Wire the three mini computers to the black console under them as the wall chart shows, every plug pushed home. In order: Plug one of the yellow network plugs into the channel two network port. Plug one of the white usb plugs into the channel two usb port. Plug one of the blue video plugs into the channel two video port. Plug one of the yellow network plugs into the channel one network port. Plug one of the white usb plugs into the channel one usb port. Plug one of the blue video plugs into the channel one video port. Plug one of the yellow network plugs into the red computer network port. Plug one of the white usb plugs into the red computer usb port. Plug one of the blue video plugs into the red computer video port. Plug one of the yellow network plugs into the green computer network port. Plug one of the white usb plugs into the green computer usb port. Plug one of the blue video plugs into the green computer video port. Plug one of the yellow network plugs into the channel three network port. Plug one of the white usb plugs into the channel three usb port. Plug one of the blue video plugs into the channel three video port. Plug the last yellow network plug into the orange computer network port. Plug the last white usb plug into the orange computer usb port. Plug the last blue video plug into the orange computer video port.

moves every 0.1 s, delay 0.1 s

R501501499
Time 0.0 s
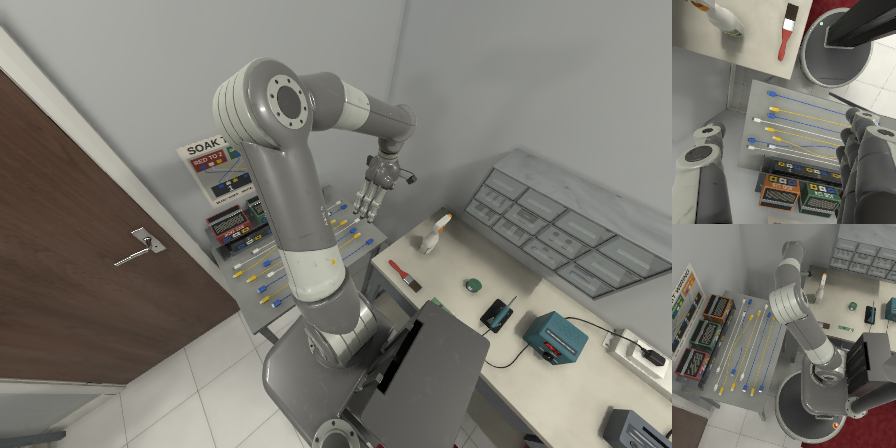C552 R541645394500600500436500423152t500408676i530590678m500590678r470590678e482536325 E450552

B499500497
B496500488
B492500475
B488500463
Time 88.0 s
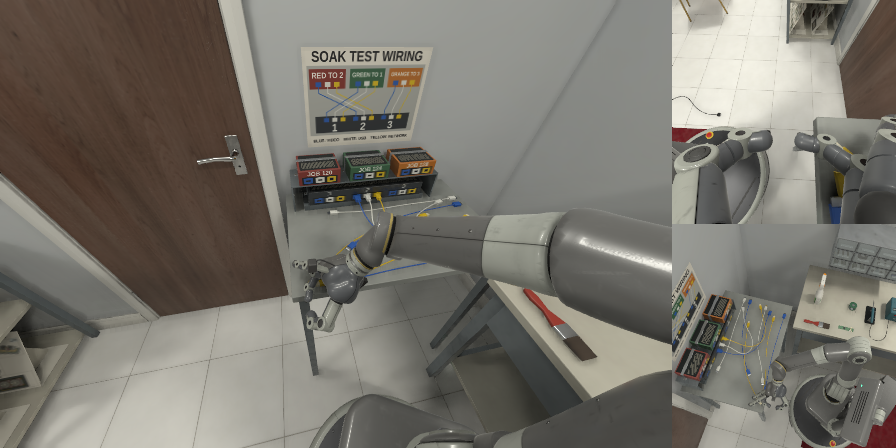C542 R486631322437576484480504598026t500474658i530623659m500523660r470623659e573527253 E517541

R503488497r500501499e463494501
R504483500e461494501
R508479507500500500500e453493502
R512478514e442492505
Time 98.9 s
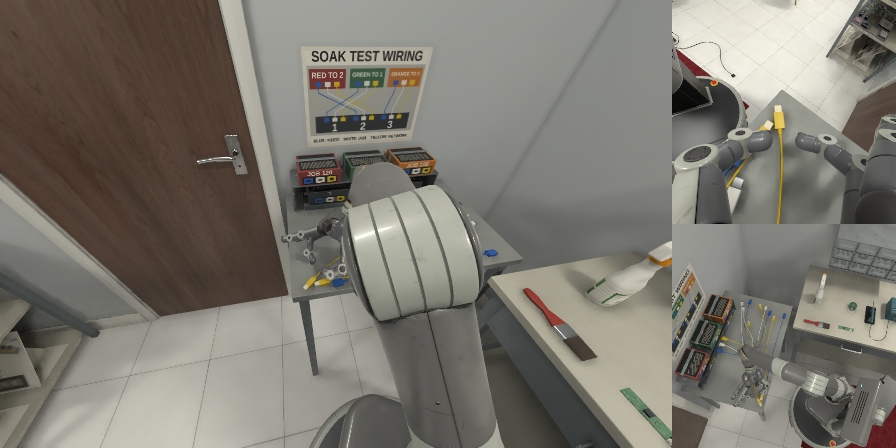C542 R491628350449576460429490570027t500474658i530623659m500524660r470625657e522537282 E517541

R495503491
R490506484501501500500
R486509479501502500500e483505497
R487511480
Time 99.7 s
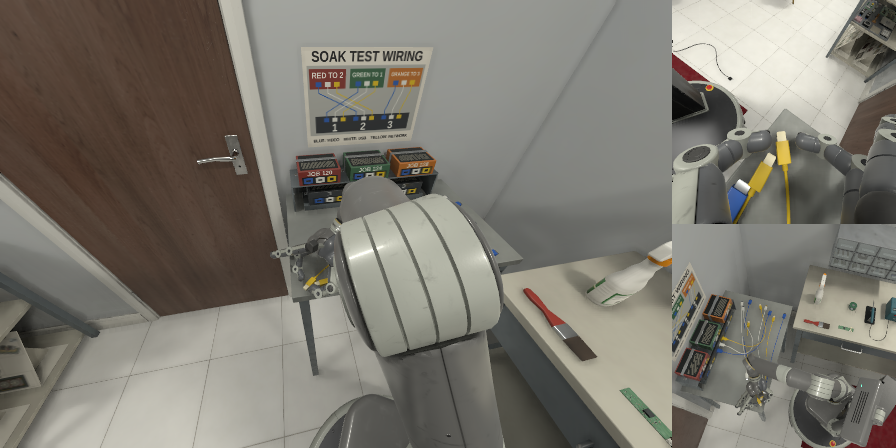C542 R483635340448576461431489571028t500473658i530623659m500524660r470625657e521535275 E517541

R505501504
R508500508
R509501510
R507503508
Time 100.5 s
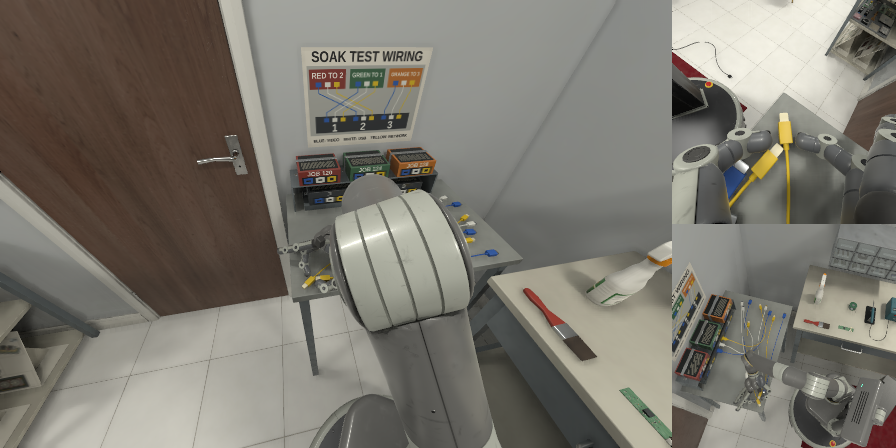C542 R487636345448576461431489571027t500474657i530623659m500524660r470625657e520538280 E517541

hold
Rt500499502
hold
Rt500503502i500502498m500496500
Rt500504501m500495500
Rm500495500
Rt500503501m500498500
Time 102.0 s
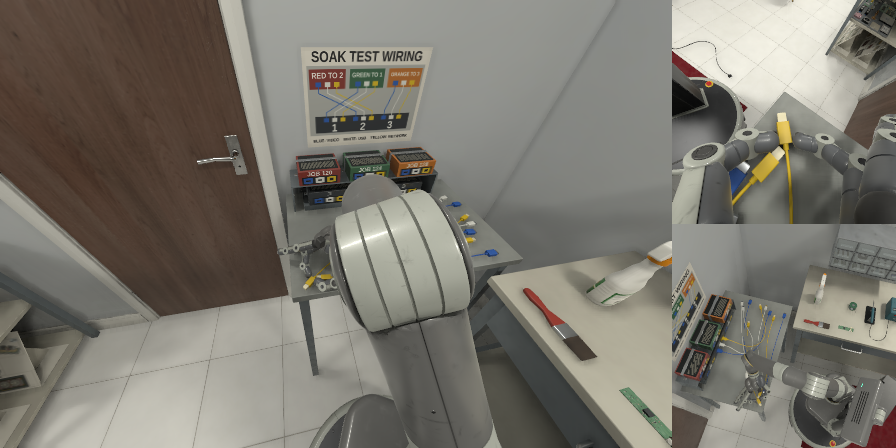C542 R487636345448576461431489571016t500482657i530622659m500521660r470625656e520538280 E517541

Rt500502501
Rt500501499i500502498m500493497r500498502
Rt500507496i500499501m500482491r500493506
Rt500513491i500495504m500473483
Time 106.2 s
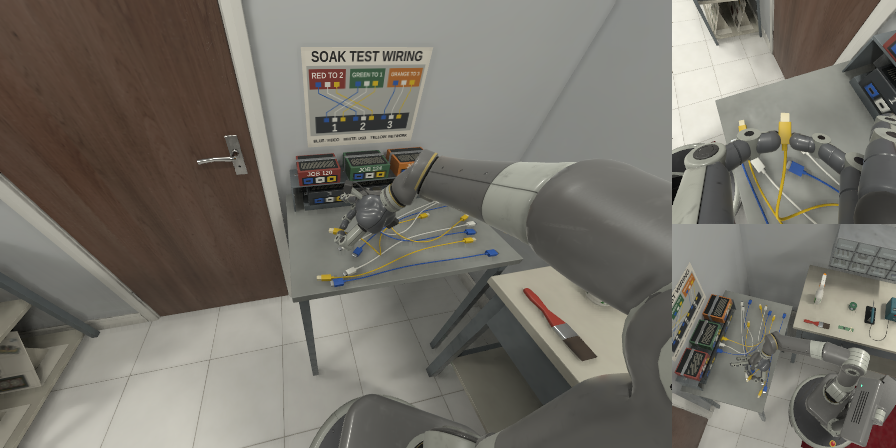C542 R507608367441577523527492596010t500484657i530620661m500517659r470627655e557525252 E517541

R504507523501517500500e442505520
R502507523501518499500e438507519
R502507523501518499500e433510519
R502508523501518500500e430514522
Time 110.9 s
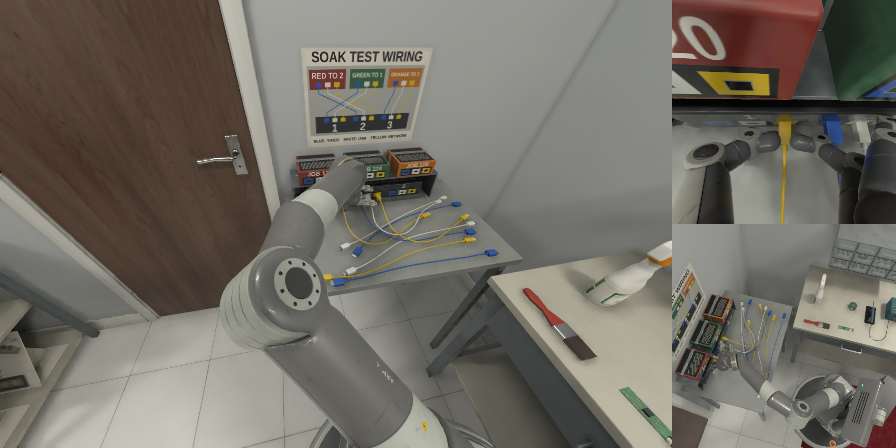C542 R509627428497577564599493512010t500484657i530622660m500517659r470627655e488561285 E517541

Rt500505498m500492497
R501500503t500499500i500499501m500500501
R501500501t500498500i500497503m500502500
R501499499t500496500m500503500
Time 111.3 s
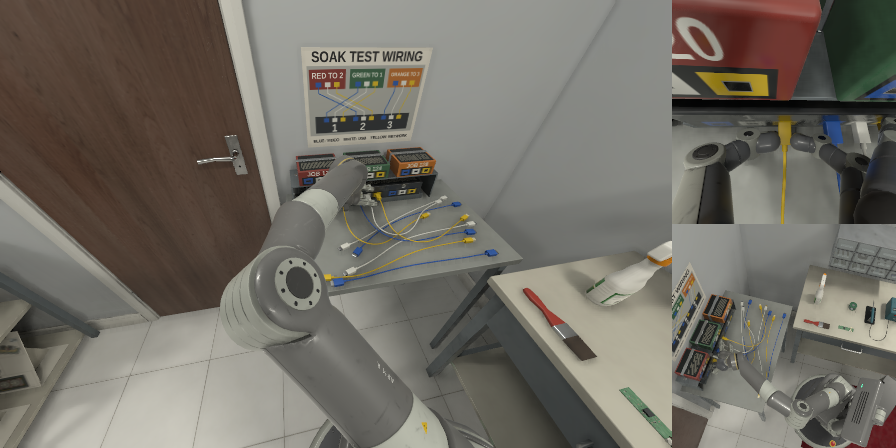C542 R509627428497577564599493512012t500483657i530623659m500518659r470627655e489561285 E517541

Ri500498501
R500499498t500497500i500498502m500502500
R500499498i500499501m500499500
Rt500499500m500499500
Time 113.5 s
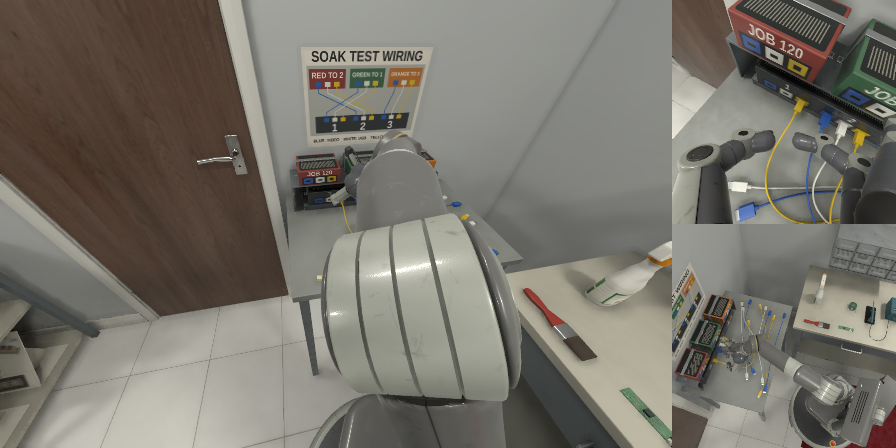C542 R513604405466577554578491562020t500477658i530624657m500520660r470625657e521533267 E517541

R505478476500483500500
R504478476500483500500
R505478476500484500500
R505478476500484500500
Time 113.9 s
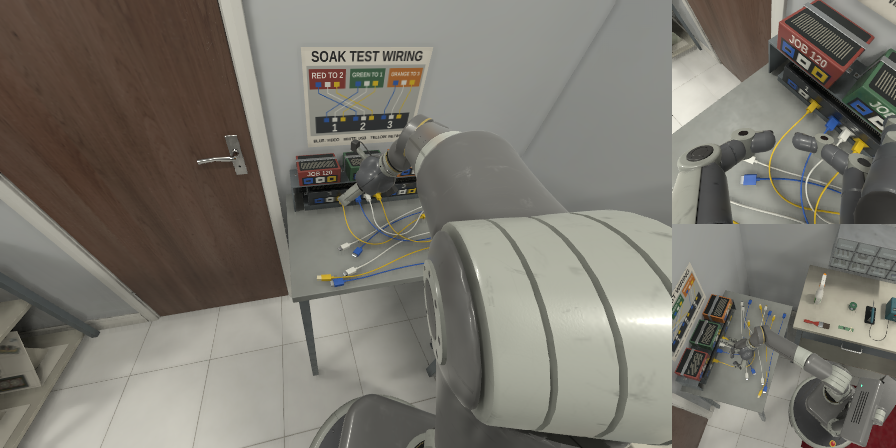C542 R515596395453577544560491579020t500477658i530624657m500520660r470625657e535528263 E517541

R506479476499483500500
R505482476499483500500
R505486477500484500500
R506494479500484500500
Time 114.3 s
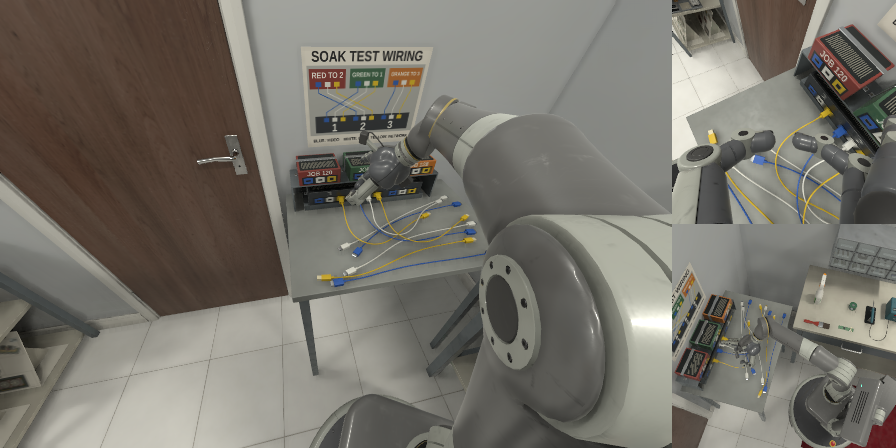C542 R517587385444577531538491592020t500477658i530624657m500520660r470625657e543527261 E517541

R505504483499483500500
R503515490499483500500
R502523495499484500500
R502528499499484500500e471520551
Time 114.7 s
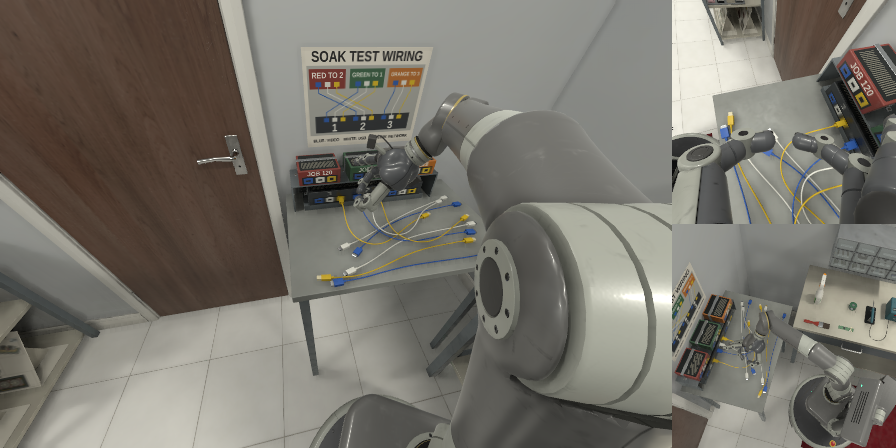C542 R518588378438576516513490599020t500477658i530624657m500520660r470625657e542528266 E517541

R502529503500483500500e474523554
R500530505500483501500
R500530505500484501500
R501529505500484500500
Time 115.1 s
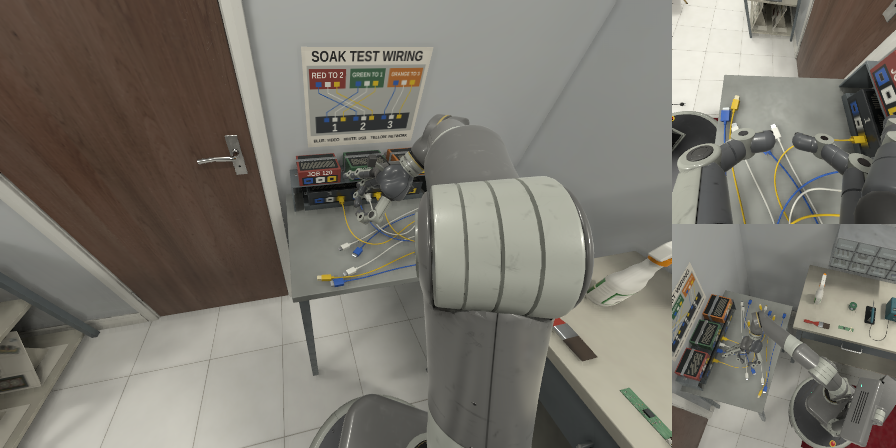C542 R518601379435576500487490599020t500477658i530624657m500520660r470625657e537533281 E517541

R500528504500484500500
R500528505500484500500
R500528505500484500500
R500527504501485500500
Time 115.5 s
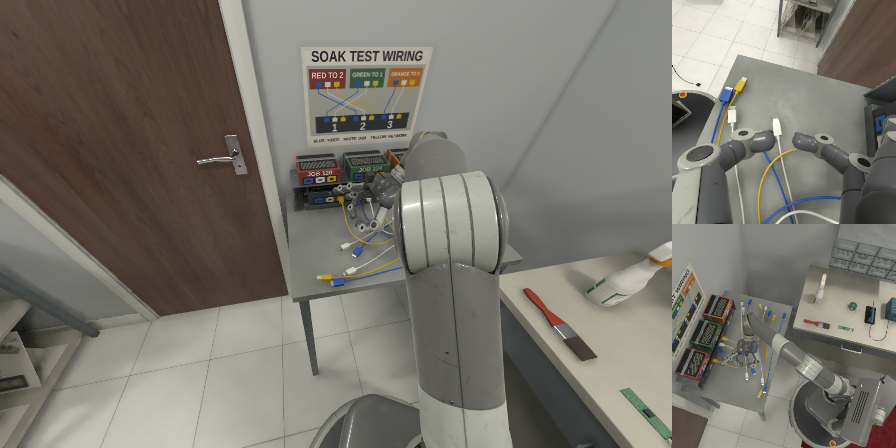C542 R518613382437576483463490592020t500477658i530624657m500520660r470625657e537541296 E517541

R500525502501487500500e493529534
R500520501500489500500e492527530
R500516501500491500500
R501510500500494500500
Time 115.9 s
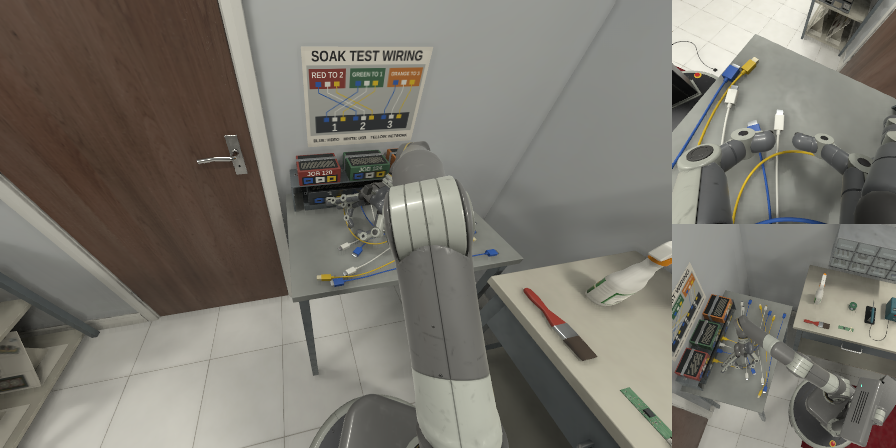C542 R518624383442576470444490582020t500477658i530624657m500520660r470625657e537548306 E517541

R501506499
R501503498501499500500
R501500498
hold
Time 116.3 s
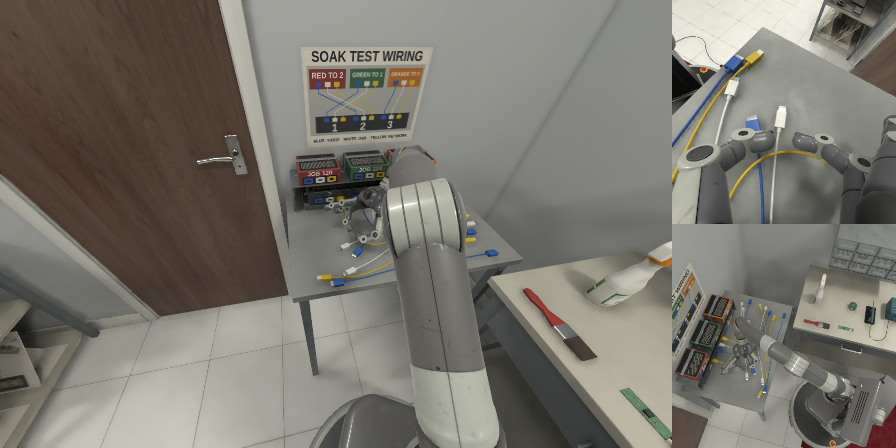C542 R518628383444576467439489579020t500477658i530624657m500520660r470625657e537550308 E517541

hold
R497502496500501500500t500496500m500504500
R491504491500502500500
R483507485500504500500
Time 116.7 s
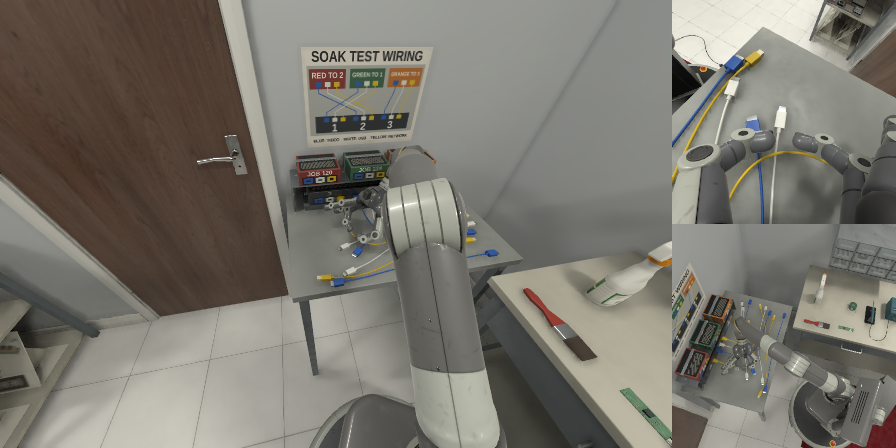C542 R517628383444576467440489579021t500477658i530624657m500521660r470625657e537550308 E517541

R478509482500505500500
R480511483500504500500
R486512487500503499500
R493510493e484511508
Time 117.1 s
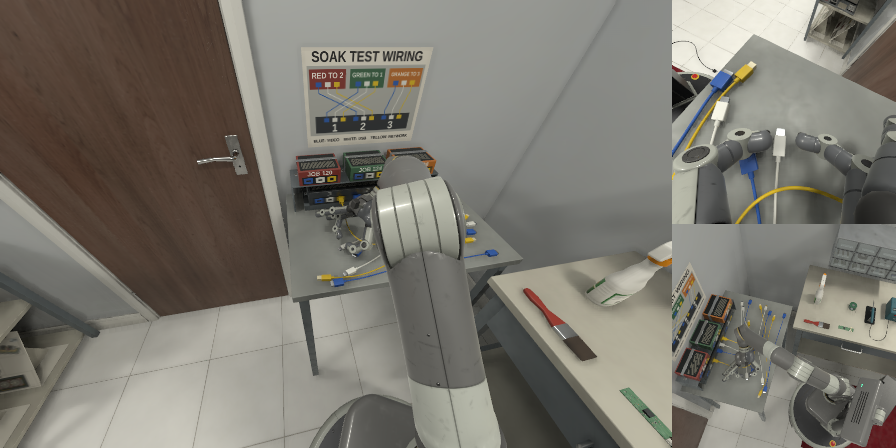C542 R508632377442576471444489582028t500474658i530624657m500524660r470625657e532546302 E517541

R499507497e487514512
R504504501
R508501503
R513500506
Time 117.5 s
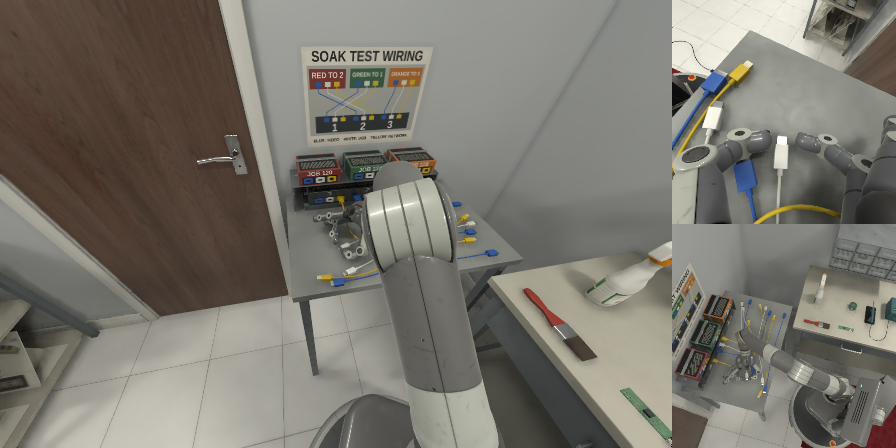C542 R507635375442576471446490583028t500473658i530624657m500524660r470625657e529546301 E517541

R515501508
R513503506
R508504503
R504504500
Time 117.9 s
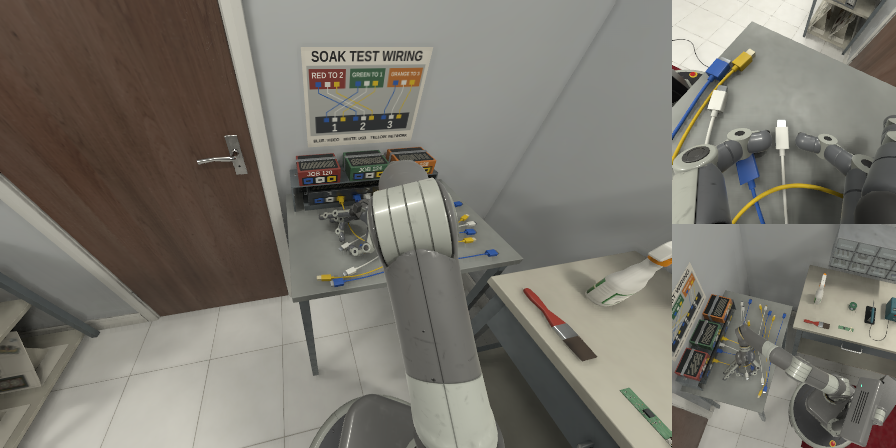C542 R512636379442576471446490583028t500473658i530624657m500524660r470625657e532548304 E517541

R501504499
Rt500500501
R501504499
hold
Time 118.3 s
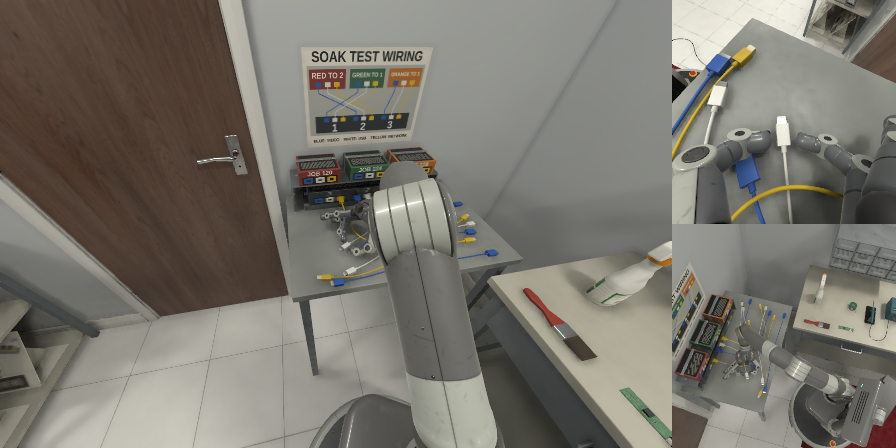C542 R513636379442576471446490583028t500474657i530624657m500524660r470625657e532549305 E517541

hold
R501503499501497501500r500499501
R501501500501494501500t500500502
R502500501500492500500
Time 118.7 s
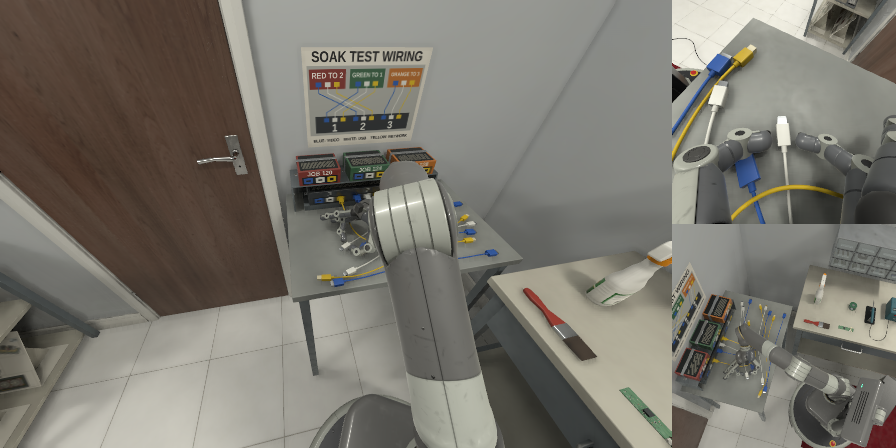C542 R513636379442576471444490582027t500474657i530624657m500524660r470625657e532549306 E517541

R502500500500492500500
R501501499
R501503499
R501504499t500499500r500500499
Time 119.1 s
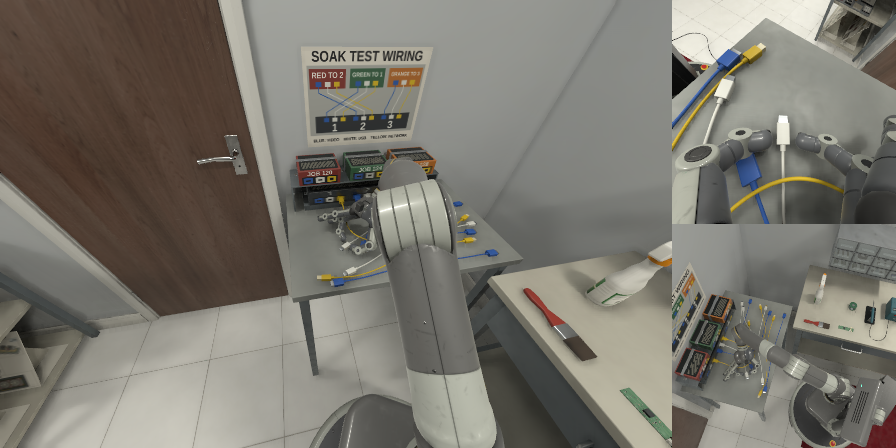C542 R513636379446576465437490577027t500474659i530624657m500524660r470624657e534551308 E517541

R501505499
Rr500501499
Rr500499502
Rr500500501
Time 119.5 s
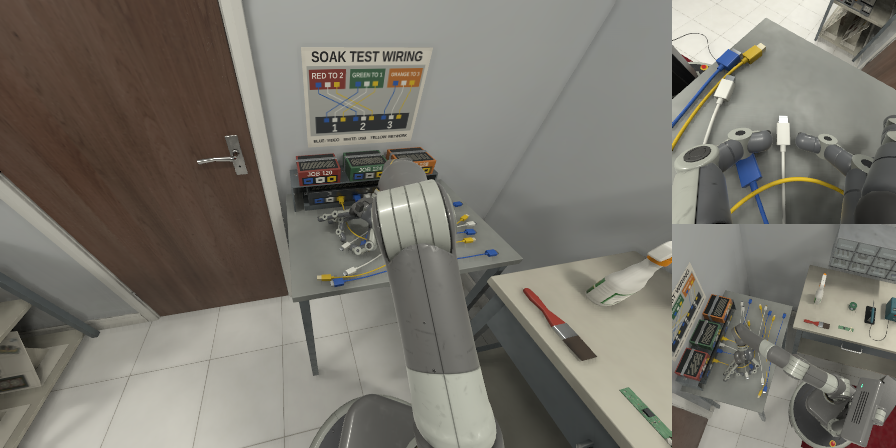C542 R513636380446576465437490577027t500474658i530624657m500524660r470624656e534551308 E517541

hold
Rt500503501m500496500
Rt500504500m500495500
Rm500495500
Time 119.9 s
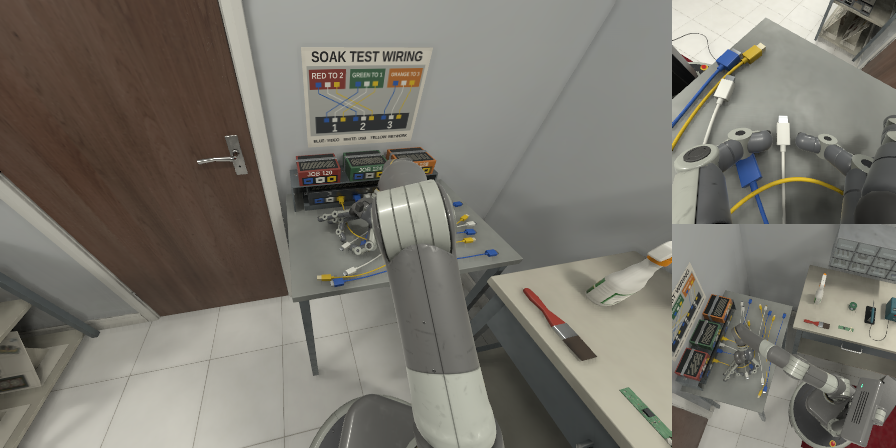C542 R513636380446576465437490577026t500474658i530624657m500524660r470625657e534551308 E517541

Rt500503500m500495500
Rt500503501m500495500
Rm500495500
Rt500503501m500495500
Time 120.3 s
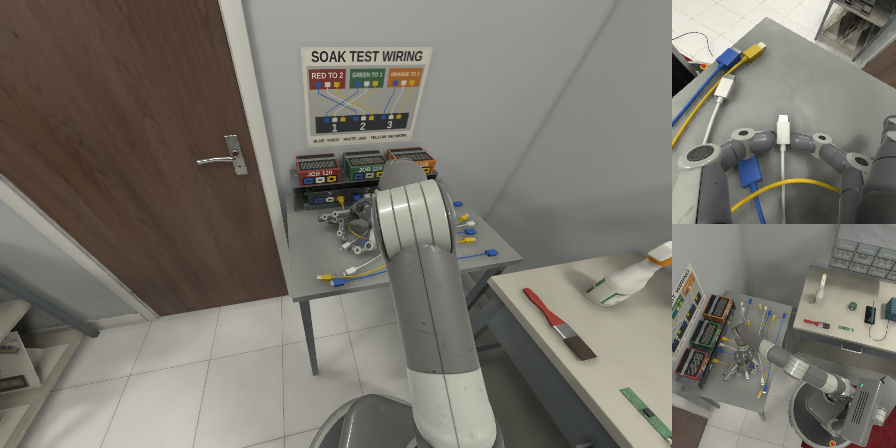C542 R513636380446576465437490577016t500478657i530624657m500517660r470625657e534551308 E517541

R500504499t500501499m500495497
Rt500509495i500494505m500484490r500497503
Rt500516491i500493506m500474482r500493506
Rt500518490i500492506m500472481r500490508
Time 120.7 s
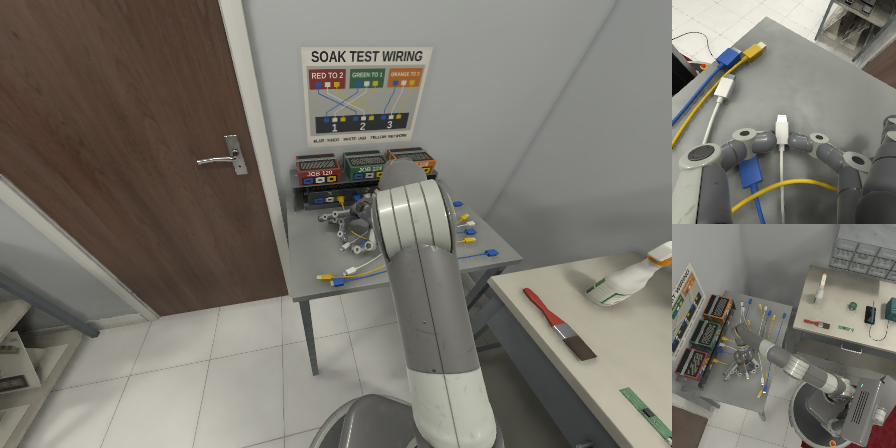C542 R513636380445576465437490577012t500479657i530623658m500514659r470624657e534551308 E517541

Ri500492506
Rt500518490i500492506r500492506
Rt500519490i500492505r500492506
Ri500492505m500472481
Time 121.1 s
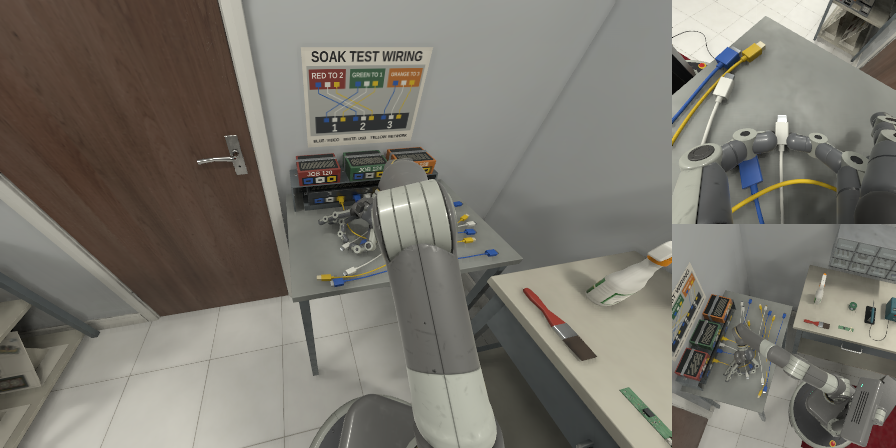C542 R513636380445576466437488577010t500480657i530613666m500513659r470621660e534551308 E517541

Ri500509493r500505495
Ri500516488r500509491
Rr500510491
Ri500509493r500504497
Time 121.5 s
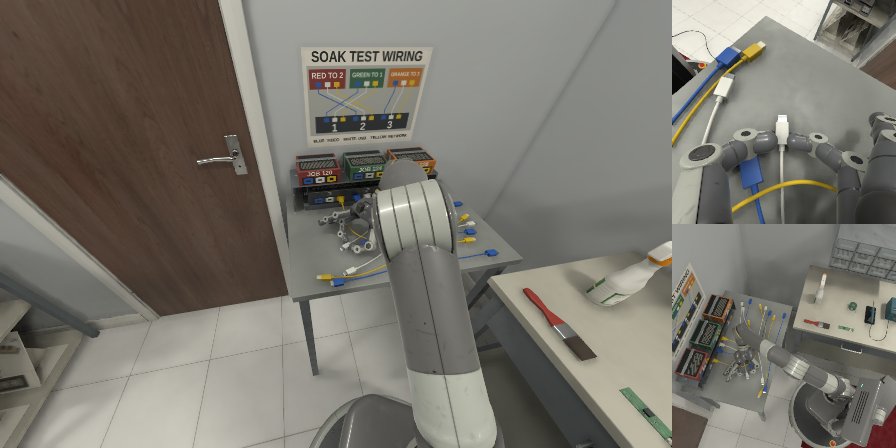C542 R513636380445576466437489577010t500480657i530617663m500514659r470624657e534551308 E517541

Ri500505496r500499502
Rr500496504
Rr500496504
hold
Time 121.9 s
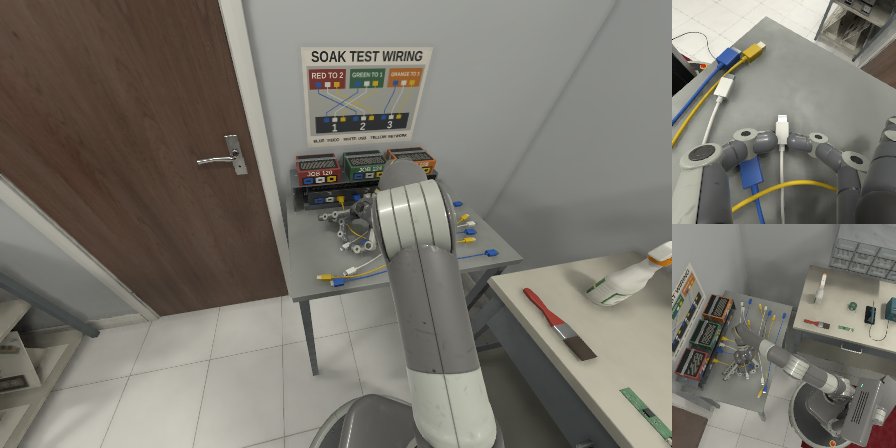C542 R513636380445576465437490577010t500480657i530627655m500514659r470627655e534551308 E517541

hold
hold
R500502498
R500499498
R500493498500502500500
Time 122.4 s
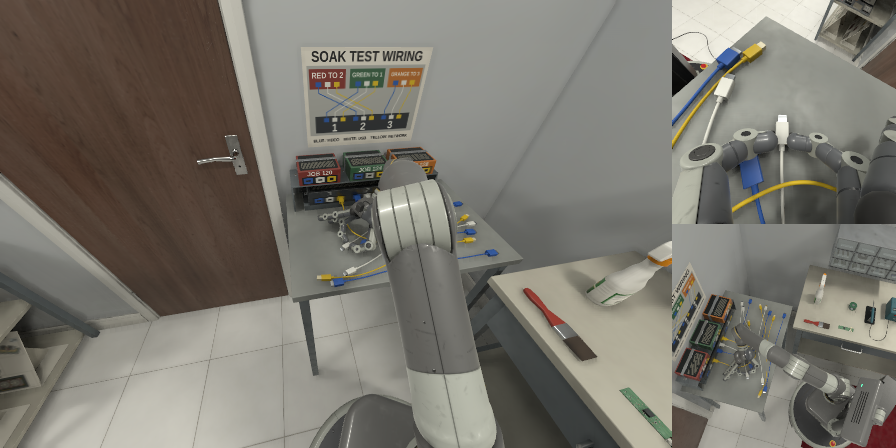C542 R513636380446576465437490577010t500480657i530626655m500514659r470625657e534551308 E517541

R500487498500506500500
R501483498500510500500e491503500
R501482498500513500500e489500497
R500481498500515500500e489497494
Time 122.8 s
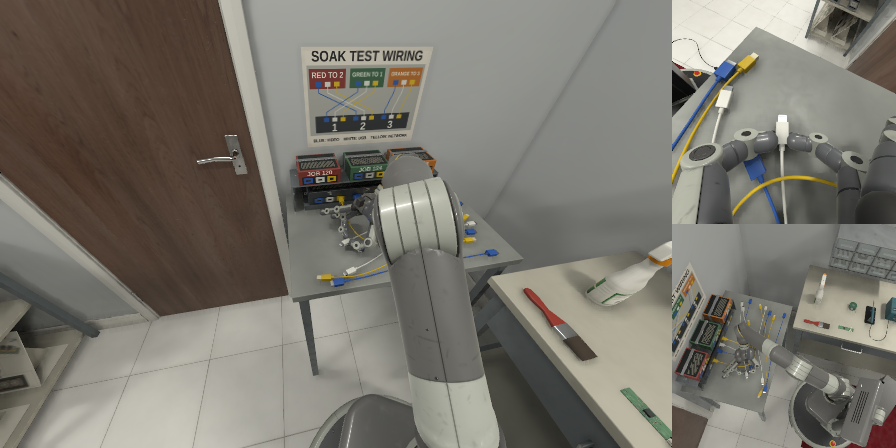C542 R513630380442576471446490583010t500481657i530626655m500514660r470625657e533548304 E517541

R500481498500516500500
R500481498500517500500
R500481498500517500500
R500481498500516500500
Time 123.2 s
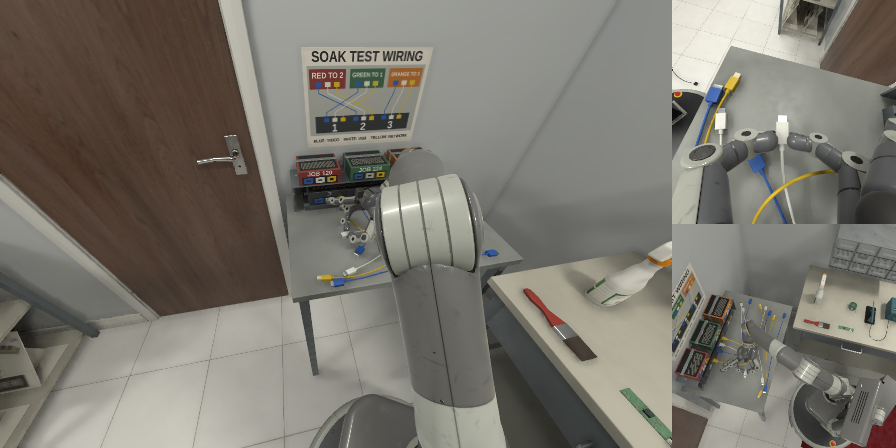C542 R512621380436576489472491595010t500481657i530626655m500514660r470625657e532540292 E517541

R499481499499516500500
R498482501499517500500
R498482502500517500500e485500490
R498484504500517499500
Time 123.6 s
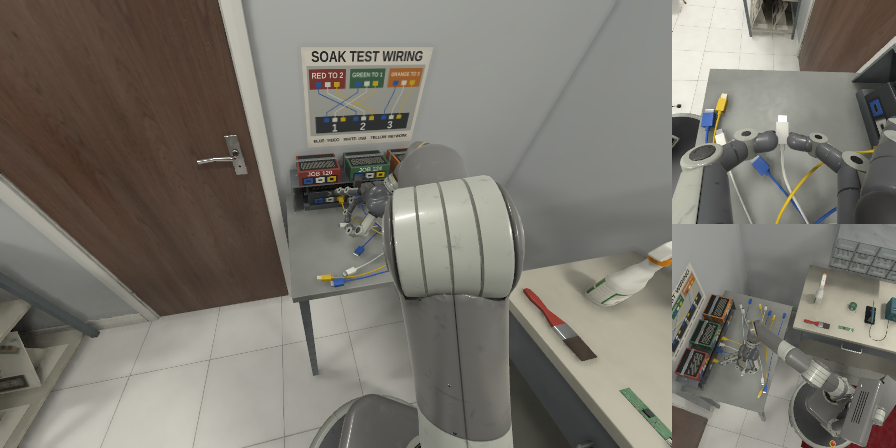C542 R512614381435576502494492600010t500481657i530626655m500514660r470625657e532536285 E517541

R496486507500516499500
R495490510500516500500
R495494512501517500500
R495500513501517500500
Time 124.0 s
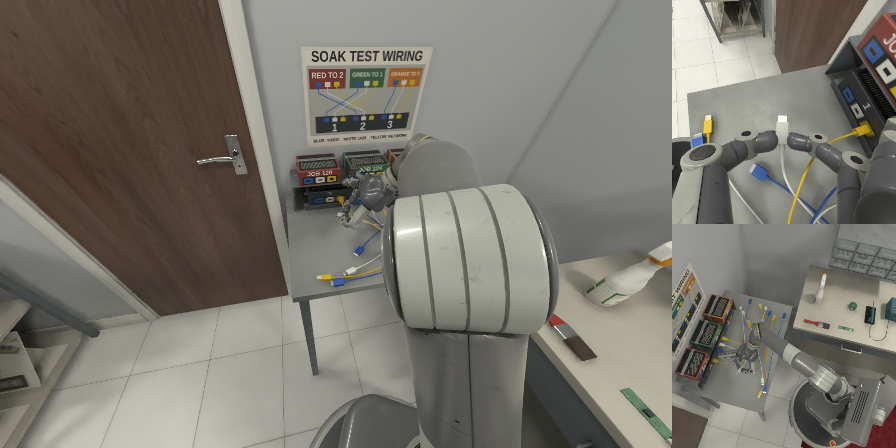C542 R510608386438577518520493598010t500481657i530626655m500514660r470625657e530533276 E517541

R495503514500517500500e470512508
R496506515500517500500
R495508514500517500500
R496509513500517500500
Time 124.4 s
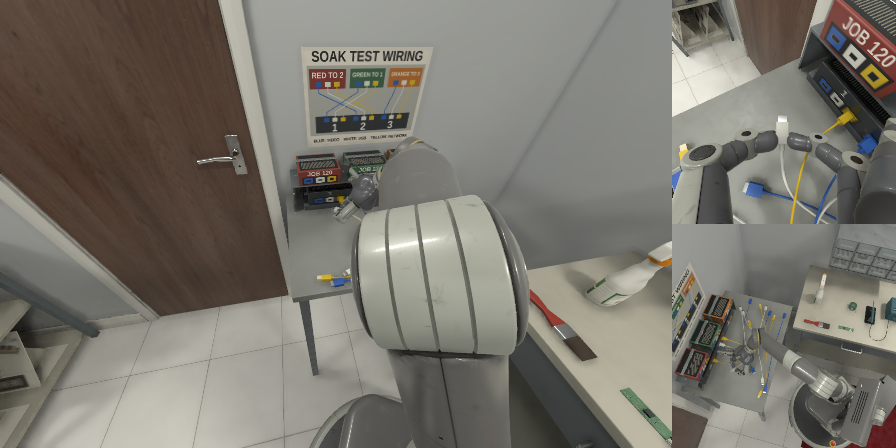C542 R507610393445577533545494589010t500481657i530626655m500514660r470625657e524534273 E517541

R496509513501517499500
R496510513501517499500
R496510512500517500500e458525512
R496510513500517500500
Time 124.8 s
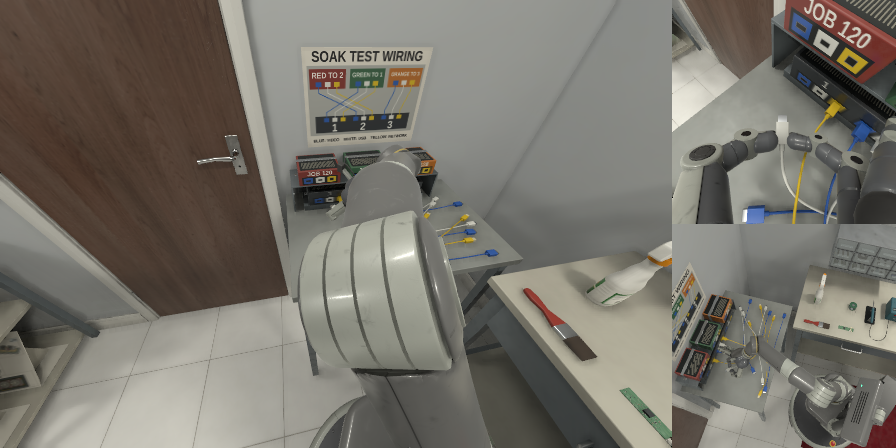C542 R505615401457577547569495572010t500481657i530626655m500514660r470625657e511538272 E517541

R496510513501517500500
R497510512501517500500
R497510512501517500500
R496510513501517500500
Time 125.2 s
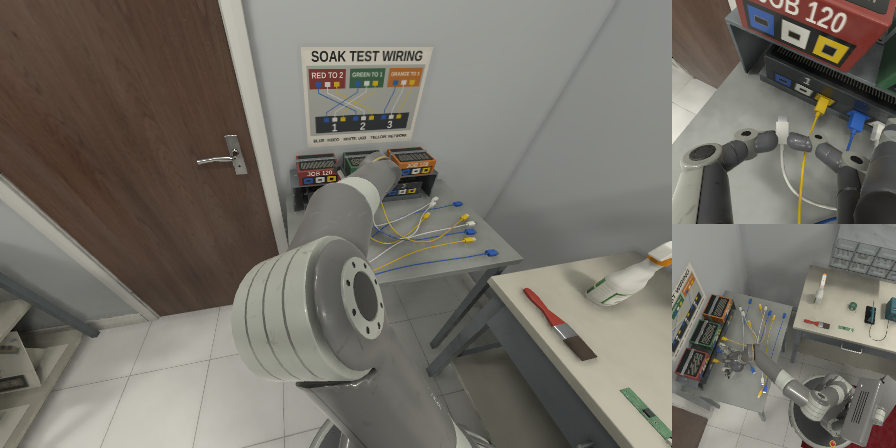C542 R504619407468577555584495555010t500481657i530626655m500514660r470625657e502544272 E517541

R496510513500517500500
R496510513500517500500
R496509513501516500500
R497508511501514500500
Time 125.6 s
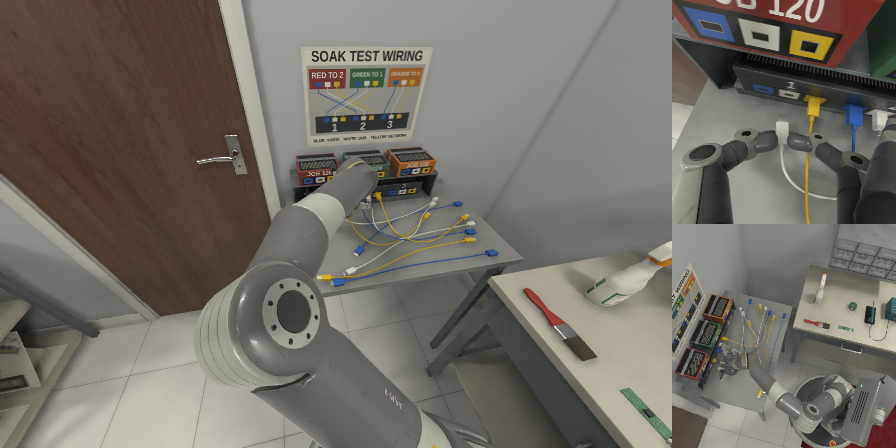C542 R503624414483578561595496531010t500481657i530626655m500514660r470625657e489555274 E517541

R498506510501512500500e474541518
R499504507501509500500
R500502503501505500500
hold
